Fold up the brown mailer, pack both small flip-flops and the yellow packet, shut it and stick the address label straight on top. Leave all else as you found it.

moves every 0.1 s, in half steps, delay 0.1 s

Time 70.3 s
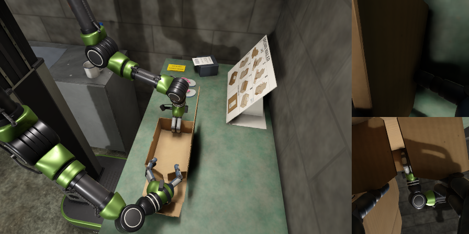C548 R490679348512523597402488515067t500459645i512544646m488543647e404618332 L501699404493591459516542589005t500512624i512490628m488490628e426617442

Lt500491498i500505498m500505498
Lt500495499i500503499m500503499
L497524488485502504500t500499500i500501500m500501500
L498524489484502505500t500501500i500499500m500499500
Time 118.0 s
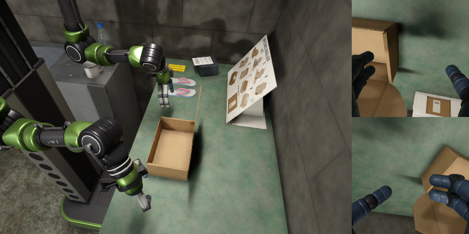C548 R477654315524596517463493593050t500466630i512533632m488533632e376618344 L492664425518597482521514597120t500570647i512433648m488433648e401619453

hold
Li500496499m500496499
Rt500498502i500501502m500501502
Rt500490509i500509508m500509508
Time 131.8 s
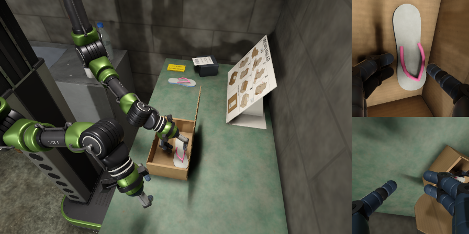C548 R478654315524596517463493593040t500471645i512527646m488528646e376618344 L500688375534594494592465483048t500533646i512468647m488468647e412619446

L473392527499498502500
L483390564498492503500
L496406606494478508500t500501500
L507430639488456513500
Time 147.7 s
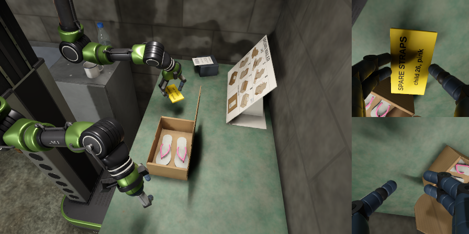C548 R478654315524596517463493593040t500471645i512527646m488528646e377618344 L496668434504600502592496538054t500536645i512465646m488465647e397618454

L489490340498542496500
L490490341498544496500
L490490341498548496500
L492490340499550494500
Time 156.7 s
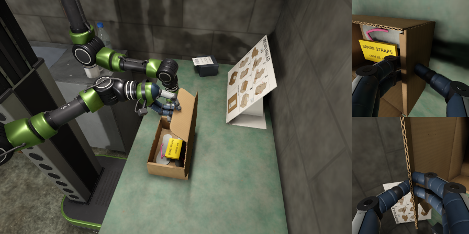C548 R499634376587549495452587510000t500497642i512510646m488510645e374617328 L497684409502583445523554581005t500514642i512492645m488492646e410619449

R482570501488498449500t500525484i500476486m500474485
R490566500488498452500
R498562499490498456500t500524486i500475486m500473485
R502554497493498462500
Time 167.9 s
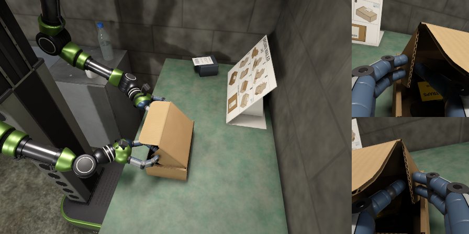C548 R481666351598522498495514401016t500483645i512515646m488516646e353612346 L491667406592522467470486406014t500516645i512486646m488483646e373612457

R497500500t500496500i500504500m500503500 L496498502t500505501i500495501m500498501
R480496497500502500500 L483494510500498500500t500504501
R460492493500504500500t500496500i500503500 L466492519500496500500t500504500i500496500m500497500
R446490490500506500500 L454490528500494500500m500498500
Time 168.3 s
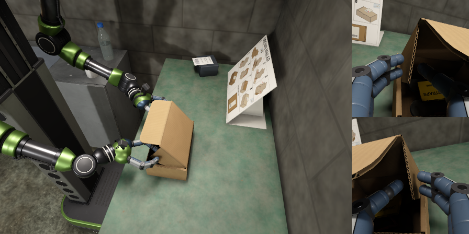C548 R479666351598522497494514401023t500479645i512519646m488520646e351610347 L489666407592522468470486406022t500520646i512481647m488481647e371611458

R445492484500510500500 L454492536500490500500
R460494463500520500500 L476494549500480500500
R481496441500532500500 L505496561500468500500
R504492424500542500500 L531492570500458500500
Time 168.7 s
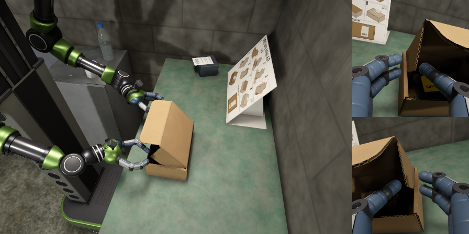C548 R471665347597522490487514402026t500478645i512521646m488520646e344607350 L483665414594522475477486404026t500522645i512479646m488479647e364607457

R518488419496542502500t500499500i500501500m500502500 L546488569502456501500
R521484438477524508500 L547490554506466509500
R520478463454502518500 L544494538509480519500
R519474481438486526500t500499500i500502500m500501500 L541494525511490526500t500499500
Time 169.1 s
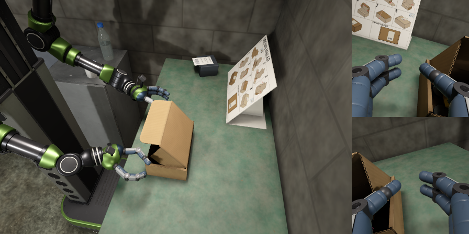C548 R474663335593523471469507405028t500477645i512521646m488522646e344607351 L490664425597525496499488401026t500522645i512479646m488479647e364607457

R520472490429476532500 L540496520513494532500
R519470494422472535500t500498500i500502500m500502500 L543496516514496535500
R520468497417468538500 L545496513514496538500
R520464500412466539500t500498500i500502500m500502500 L547498510516496539500
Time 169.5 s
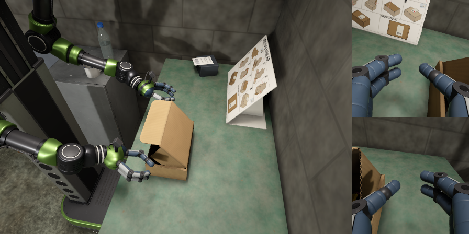C548 R477658334593527474485463408031t500476645i512523646m488523646e344607351 L497663428591542501503495400025t500521645i512479646m488479647e367609454

R520460503409462540500 L548498506516496542500
R522456507404460539500t500498500i500502500m500502500 L550498502517498545500
R520454510404458539500 L551498498514498548500
R519452514404456539500t500498500i500502500m500502500 L551498495514498548500i500501500m500501500
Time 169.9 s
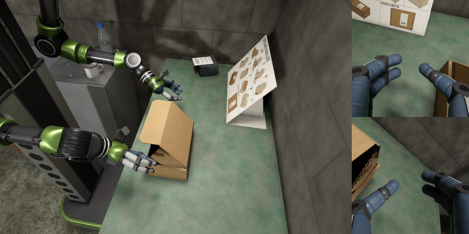C548 R480652336591535479516422440035t500474646i512525646m488525646e348609343 L505663428579562506504505400025t500521645i512479646m488479647e378614453

R517452520406454540500 L548500488512498548500t500498499i500502499m500502499
R518452526406450540500t500498500i500502500m500502500 L546500484510500547500t500500501i500501500m500501500
R517452530409446540500 L545498479507502548500t500497499i500502499m500502499
R515452533412444539500t500498500i500502500m500502500 L545498476504504548500t500500501i500500501m500500501
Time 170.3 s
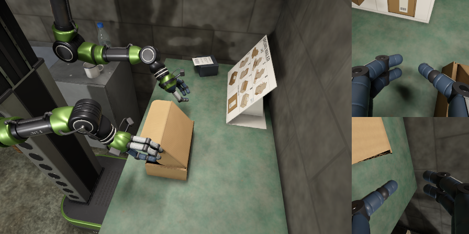C548 R483644339588544483544410497039t500471646i512527646m488527646e359614335 L513664426559580511502512401023t500521645i512480646m488480646e397618451

R514454538413440540500 L544498470503504547500
R513456539413438540500i500502500m500502500 L542500466500506547500
R512458541416434540500t500499500 L539500464497506548500
R511460543420432541500t500498500i500502500m500502500 L537500463496506546500t500499500i500501500m500501500
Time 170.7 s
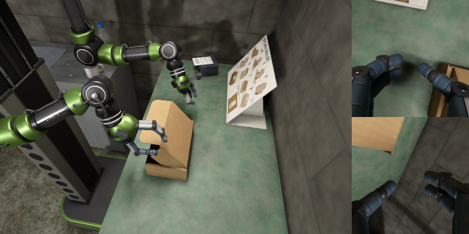C548 R486637345582555488552435555042t500470646i512529646m488529646e373617334 L520665421536593511496513401023t500521646i512480647m488480647e419619448

R508460543423430540500 L534502461493508547500
R508462543426426540500 L531504458490508544500
R508464543430422541500t500499500i500502500m500501500 L529504457487508545500
R508468543432420542500t500498500m500502500 L525504456485508544500
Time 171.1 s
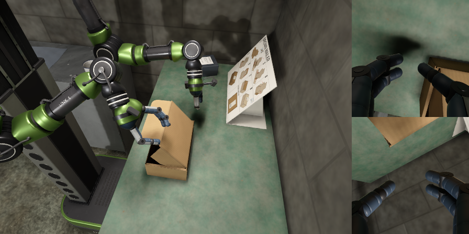C548 R488630353572569492530479593045t500468646i512531646m488530646e382619337 L525666415510599505489507401022t500520646i512481647m488481647e439614444

R506470542438416541500i500502500 L524506453483506540500
R506472542442412542500m500502500 L520510450479506535500
R505476541448410541500t500498500i500502500m500502500 L516514445479504525500
R505478541453406540500 L512516439479502512500i500501500m500501500
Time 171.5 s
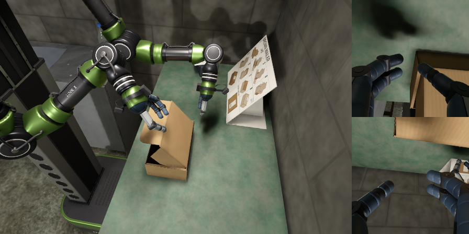C548 R489626360556583497482516597049t500467646i512532646m488532646e388619340 L529667406487599496485494401021t500520646i512481647m488481647e455607441

R504482538459404539500t500498500i500502500m500502500 L507518436478498503500
R504484535463402540500 L503522435477498501500
R503490532470400540500t500498500i500502500m500502500 L496526438476498499500
R505494534476398539500 L492528437474498501500
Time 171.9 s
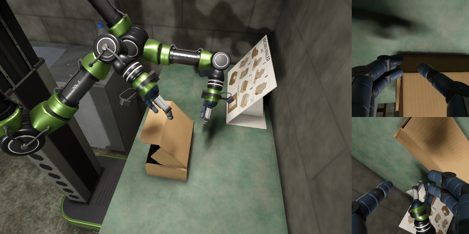C548 R490623367535594501430525566052t500465646i512534646m488534646e393619343 L531671395483597483485481403021t500520646i512482647m488482647e459604439

R507518545486412549500m500502500 L487532441473496500500
R506546559492432561500t500499500i500501500m500501500 L483532443473496500500
R504550555494458555500 L484526458478498499500
hold
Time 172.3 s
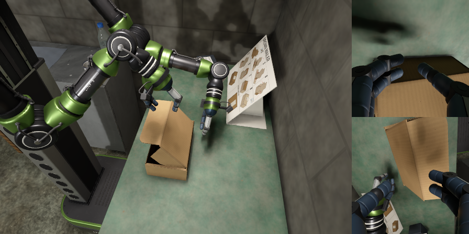C548 R490628375504600503403503524055t500463645i512535646m488536646e406618348 L529676385484594469487466407020t500520646i512482647m488482647e460603437

L494504491
hold
hold
R496500499500500500500
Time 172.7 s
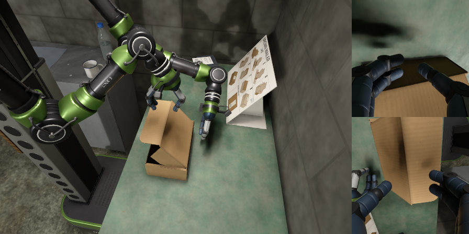C548 R490630378494600501402493518055t500463645i512535646m488536646e408617349 L528678383484592465487463408020t500520646i512482647m488482647e460604437

R498500499
hold
R492516501498500496500 L484512488
R479538502498500489500 L466530472500498500500
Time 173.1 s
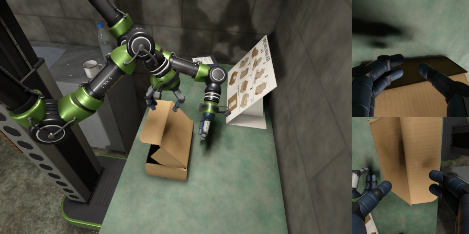C548 R490631378494600501402493518055t500463645i512535646m488536646e408617349 L528678383484592465487463408020t500520646i512482647m488482647e460604437

R467558501497498483500 L455534470
R463566500498498479500 L460526480
R470560500497498483500 L472512491
R482550501498500489500
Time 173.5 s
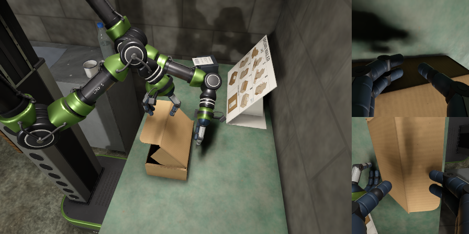C548 R486640378503600500402503517055t500463645i512536646m488536646e395619344 L522683379484592465488463408020t500520646i512482647m488482647e455606436

R487544501498500486500
R482546504495500476500
R475550504493500465500
R472550504492500460500 L497498500
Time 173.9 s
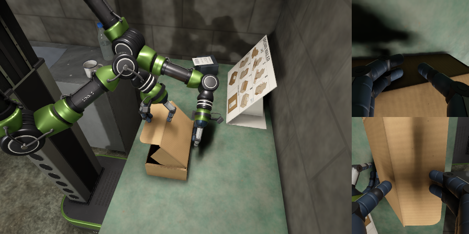C548 R484648379513599498402513517055t500463645i512535646m488535646e387619339 L521683379484592465488463408020t500520646i512482647m488482647e455606436

R476546502493500462500
R486542502495498466500
R497538500497498478500
R508534499
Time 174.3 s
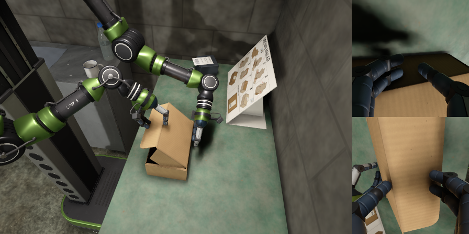C548 R481656379533594494407534516056t500463645i512536646m488536646e378618332 L521683379484592465488463408021t500520646i512482647m488482647e455606436

R518530496
R524524495
R526520495502500507500
R528518496504500515500m500499501
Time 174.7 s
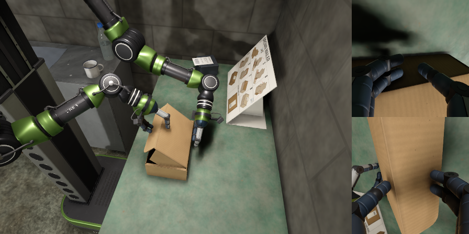C548 R484660378536593494408536516057t500462645i512537646m488537646e379618333 L521683379484592465488463408020t500520646i512482647m488482647e455606436

R532518494505502524500t500501500
R534516495504502528500
R522518497503500517500i500498501m500498500
R506522499498500496500
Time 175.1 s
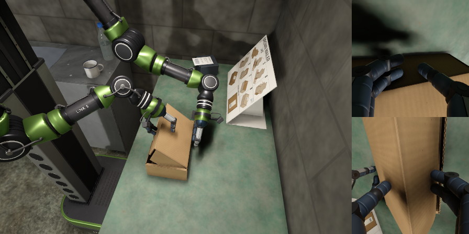C548 R489663378523597496404523517058t500463645i512538646m488538647e386619338 L521683379484592465488463408021t500520646i512482647m488482647e455606436

R487526501497500478500i500497500
R478528503495500466500t500501500i500496500m500497500
R473530503493500462500
R472532504492500460500t500499500i500499500m500499500 Lm500500499
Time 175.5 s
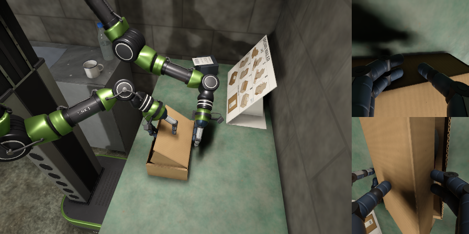C548 R488667378533594494407534517058t500462646i512536647m488537647e381619334 L521683379484592465488463408020t500520646i512482647m488482647e455606436

R467526508494498471500t500498500i500501500m500501500
R458518509498498489500t500499500m500501499
R460510508502498507500t500495500i500507500m500507499
R465508507504500518500t500499500i500505500m500504500
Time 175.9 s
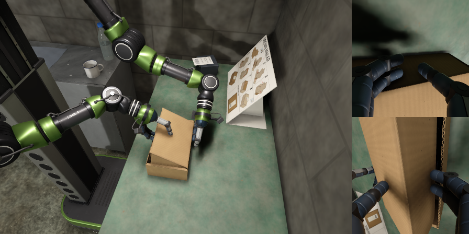C548 R483671379546589492413546515064t500457646i512538647m488538647e377618329 L521683379484592465488463408021t500520646i512482647m488482646e455606436

R468514506505500521500t500492500i500512500m500511500 L506486505
R471520506503500520500t500498500i500505500m500504500 L517468510m500500501
R474528505502500514500t500493500i500508500m500509500 L527442525
R478532503t500496500m500506500 L526420542
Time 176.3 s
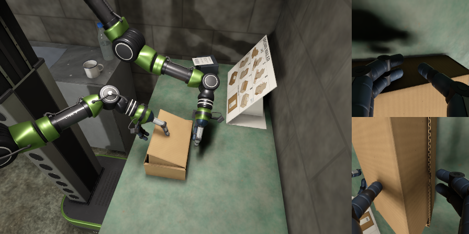C548 R478673380536593494408537516083t500447645i512547647m488546647e377618329 L523680380484592465488463408021t500520646i512482647m488482647e455606437

R480534503 L517418572504510481500
R484532501 L503430604509522454500i500499500
R489530502t500502500 L489450633517534433500m500499500
R492526501t500503500 L481464650521538424500
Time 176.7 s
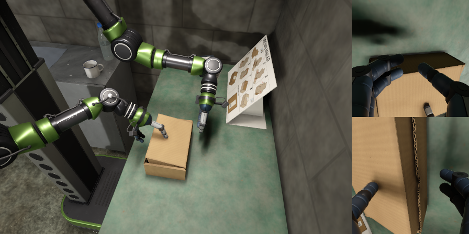C548 R475679380534594494408535516092t500442645i512551647m488552647e377618329 L526668392496595468476468408021t500520646i512482647m488482647e445612443

R494522501t500504500 L478474661527538426500
R496518499t500506501 L476482664529536430500
R497512500t500506501 L478488665532534437500
Rt500507501 L478494665534532441500
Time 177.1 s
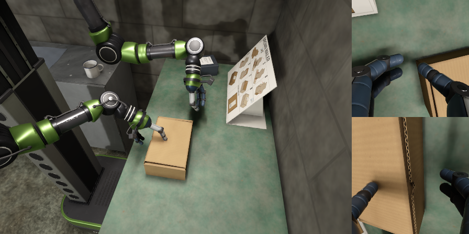C548 R475682380534594494408535516092t500443645i512551647m488552647e377618329 L524664419531593479450498414021t500520646i512481647m488481647e427618449

R497496500t500507501 L478498665536528445500
R497484500t500507501 L475500665539526447500t500501500
R497466498 L475502665541524448500
R498446499t500505500m500499500 L477504667542522449500
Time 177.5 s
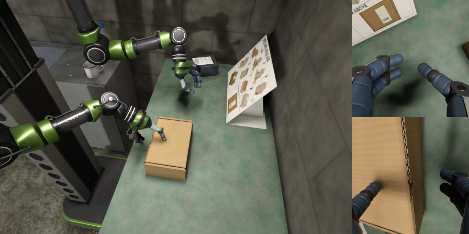C548 R474681380534594494408534516086t500449646i512551647m488552647e377618329 L521663447557581489441532426022t500520646i512481647m488481647e413619450

R503436490518518503500t500504500i500496500m500495500 L478506665545520449500
R507434478542542506500t500504500i500495500m500494500 L478508665548518448500
R517440463561564512500t500504500i500489500m500489500 L478510665552516446500
R529444454569576518500t500506500i500490500m500494500 L479512666555514446500i500499500m500499500
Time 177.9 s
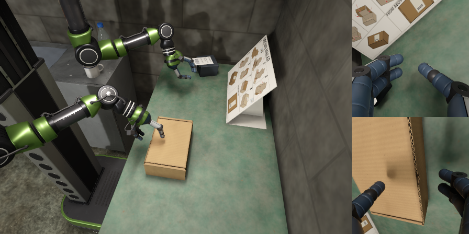C548 R475671378531595503410529533076t500454646i512548647m488547647e374617329 L518663475578562499448565444022t500521646i512481647m488481647e405619447

R540450450571578525500t500511500i500489500m500488500 L482516666562512444500
R549456447569578531500t500505500i500497500m500496500 L483520664567508440500
R555466446567578537500t500501500i500499500m500499500 L488526660567504443500
R559472444565576543500t500506500i500493500m500494500 L495532655562498449500
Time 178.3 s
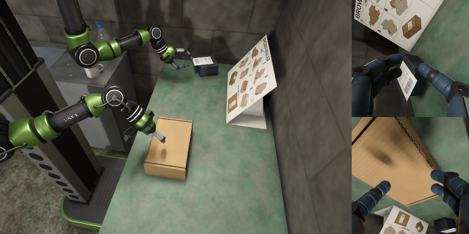C548 R482663370524593530434493575059t500462646i512538647m488538647e378618337 L516665503595531509472593475023t500521646i512480647m488480647e406619446

R559480447563574549500t500512500i500488500m500488500 L498530618546496464500
R557488450562570553500t500512500i500488500m500488500 L498520570
R550498455560566557500t500513500i500487500m500488500
R542508459556560559500t500506500i500494500m500489500 L495502506504496498500
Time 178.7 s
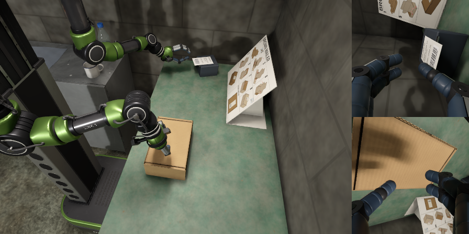C548 R492660363517582554478449583037t500473646i512527647m488527647e396619341 L516669521599509514491600498023t500521646i512480647m488480647e410619451

R528510469540544547500t500506500i500493500m500494500 L496498499
R514506481523524527500t500503499i500497499m500498499
R503502492509510512500t500511496i500491497m500494498
R498500499t500501500i500498500m500498500
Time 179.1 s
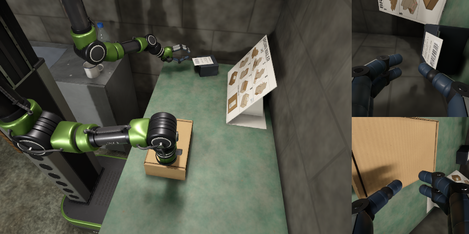C548 R497662358512572568511431571022t500480645i512519647m488520646e406618339 L516669522598509516491600499023t500521646i512480647m488480647e410619450

hold
Ri500502501
L498508499
L498538499500502500500
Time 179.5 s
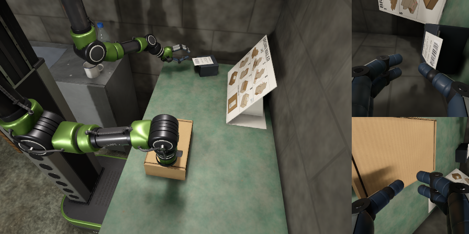C548 R497662359512572569513430571020t500481646i512518647m488518647e407618339 L516669522598509516491600499023t500521646i512480647m488480647e410619450

L501566498
L509572502
L519562504
L531538505
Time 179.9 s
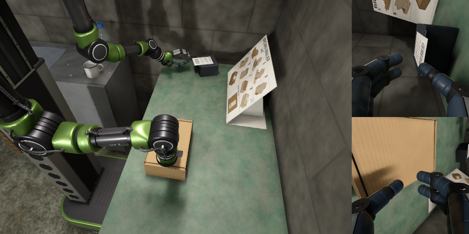C548 R497662358512572569513430571020t500481646i512518647m488518647e406618339 L517679522599508515492600499023t500521646i512480647m488480647e414619455

R498498499 L538520503
L538506503
L533500502t500494500i500506500m500506500
L522498501
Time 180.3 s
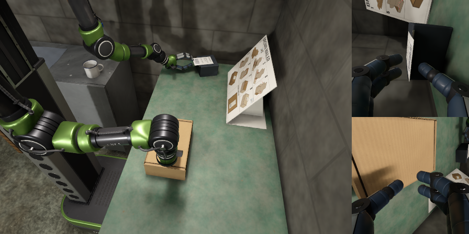C548 R497662359512572568513430571020t500481646i512518647m488518647e407618339 L523683523599508515492600499023t500520646i512480647m488480647e419618460

Lt500494500i500506500m500506500
Lt500494500i500506500m500506500
Lt500494500i500506500m500506500
Lt500494500i500506500m500506500
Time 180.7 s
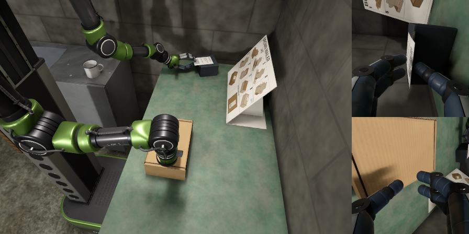C548 R497662359512572568513430571020t500481646i512518647m488518647e407618339 L526683523599509515491600499007t500512646i512488647m488488647e420618461

Lt500494499i500506499m500506499
Lt500497499i500503499m500503499
L498496499499502502500t500495498i500505498m500505498
L498488499498502509500t500492496i500506497m500507497
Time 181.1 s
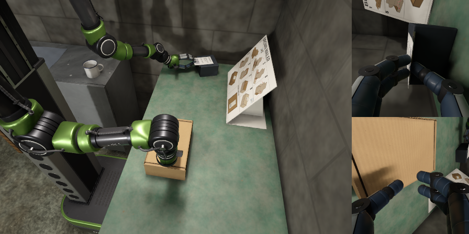C548 R497662358512572568513430571020t500481646i512518647m488518647e407618339 L526683523599509515491600499000t500508646i512493647m488493647e420618461

L498478499498500516500t500491496i500507497
L498468499497500520500
L498458499498500523500
L496444499499500519500
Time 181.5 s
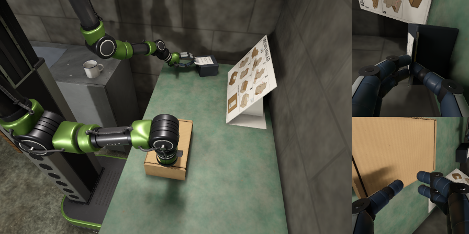C548 R497662359512572568513430571020t500481646i512518647m488518647e407618339 L526679523597518514483598497000t500506645i512493646m488493647e418618459

L496430499499500514500m500507497
L493418500
L496408489498500509500
L499406457501504523500
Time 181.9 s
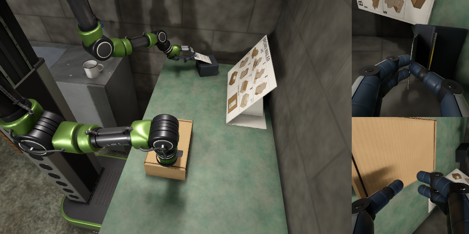C548 R497662358512572568513430571020t500481646i512518647m488518647e407618339 L525668523596526514474597497000t500506645i512493646m488493647e416619456

L500410423501506536500
L492426392502506541500
L484442374503506537500
L475460362500508530500
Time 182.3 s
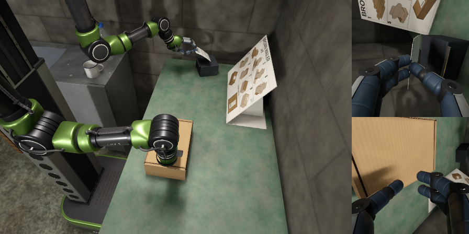C548 R497662359512572568513430571020t500481646i512518647m488518647e407618339 L525655510589544512456590498000t500506645i512493646m488493647e413619452

L472470360499508524500
L467480359499510519500
L466486358498510516500
L464490357498510513500
